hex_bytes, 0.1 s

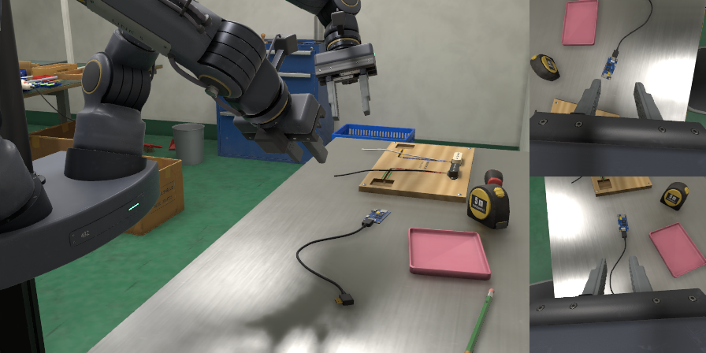R 61 220 813, 46 67 58, 84 -10 -54, 31. L 157 204 1053, 5 80 -59, -95 21 21, 46. Camera 1179, 0 30 95, 100 1 0

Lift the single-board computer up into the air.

8468598C58467AC806B8E7E278591D7487B585794F
